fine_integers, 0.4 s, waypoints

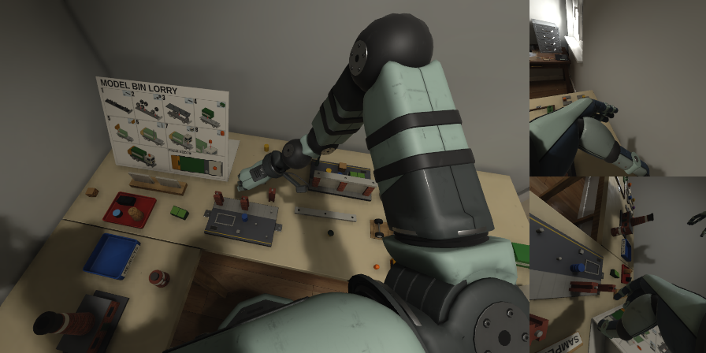R 471 -89 968, 46 10 -88, -17 99 2, 25, tips 12 13 105, 13 66 105, 5 37 62, -9 34 55. L 361 451 1242, 66 55 -51, 72 -65 24, 81, tips 13 10 103, 18 -89 104, 3 -89 105, -11 -90 102. Base. Head -18 57. Camera 120 -22 1564, 51 -17 -84, -31 -95 0
47072,-8903,96836,-2193,26493,804,2512,1242,1345,10452,1268,6566,10550,531,3668,6205,-856,3381,5538,36144,45125,124176,-22708,-12074,-14329,8060,1259,1027,10332,1776,-8898,10428,334,-8947,10526,-1057,-9014,10208,0,0,0,-3187,10030

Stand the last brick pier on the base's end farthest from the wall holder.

45952,-13797,96330,3841,26214,-846,2545,1248,1322,10452,1270,6586,10551,530,3698,6146,-854,3381,5548,36139,45118,124177,-22699,-12081,-14347,8060,1259,1026,10333,1776,-8897,10428,334,-8946,10526,-1057,-9014,10208,-23,7,-2,-3176,10031
